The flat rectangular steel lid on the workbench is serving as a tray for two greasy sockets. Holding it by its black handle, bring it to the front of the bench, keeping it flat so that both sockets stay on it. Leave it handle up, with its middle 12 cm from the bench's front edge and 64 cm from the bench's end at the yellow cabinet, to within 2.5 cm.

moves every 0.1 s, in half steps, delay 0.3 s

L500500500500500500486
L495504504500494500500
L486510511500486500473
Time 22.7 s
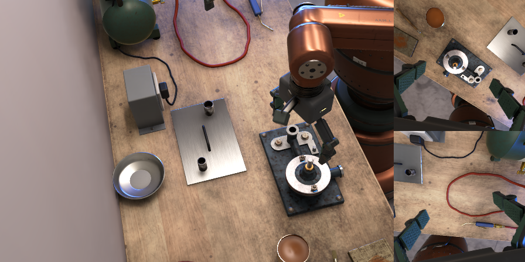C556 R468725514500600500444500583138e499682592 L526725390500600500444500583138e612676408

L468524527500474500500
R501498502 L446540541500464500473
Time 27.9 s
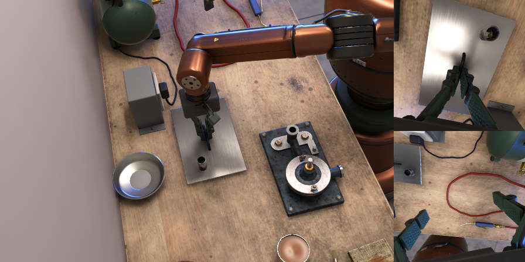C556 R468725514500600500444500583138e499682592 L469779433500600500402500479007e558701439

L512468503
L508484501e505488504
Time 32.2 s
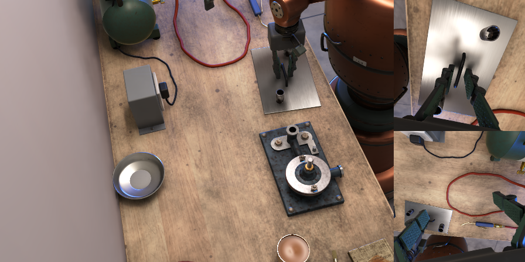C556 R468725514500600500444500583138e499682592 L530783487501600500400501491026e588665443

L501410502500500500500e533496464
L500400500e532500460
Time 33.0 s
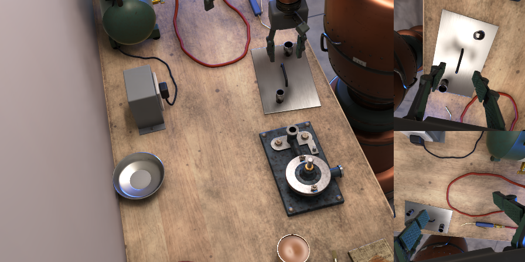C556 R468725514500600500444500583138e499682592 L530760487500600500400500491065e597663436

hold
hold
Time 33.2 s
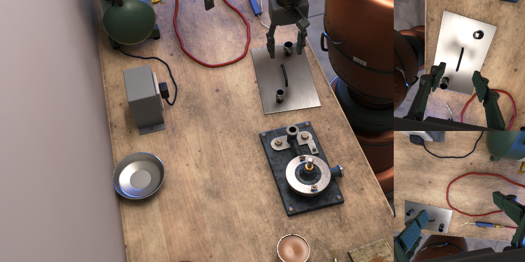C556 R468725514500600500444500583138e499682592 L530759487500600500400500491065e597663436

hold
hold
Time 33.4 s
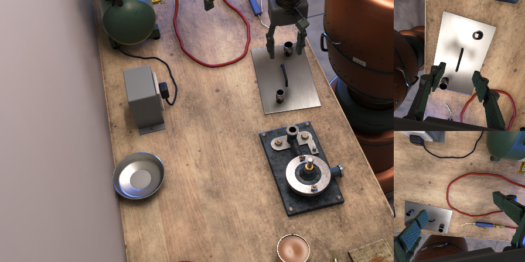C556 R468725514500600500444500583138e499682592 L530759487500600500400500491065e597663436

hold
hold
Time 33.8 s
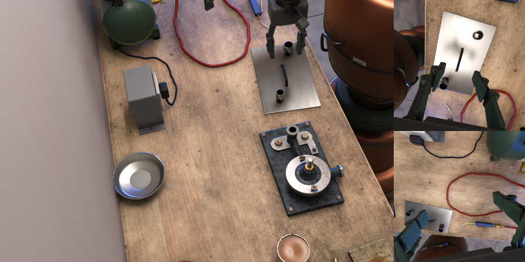C556 R468725514500600500444500583138e499682592 L530759487500600500400500491065e597663436

hold
hold
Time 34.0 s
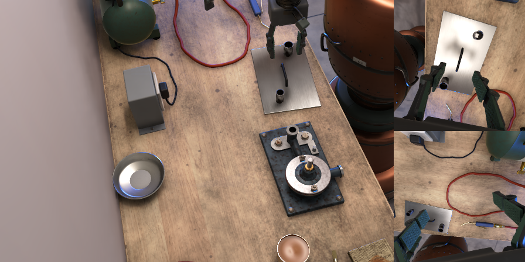C556 R468725514500600500444500583138e499682592 L530759487500600500400500491065e597663436

hold
hold
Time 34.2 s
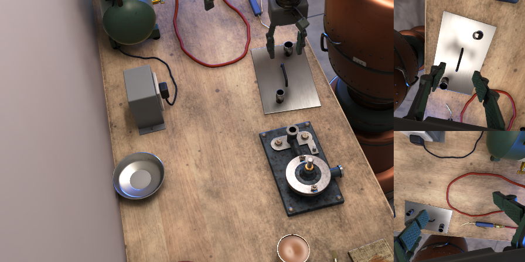C556 R468725514500600500444500583138e499682592 L530759487500600500400500491065e597663436

done
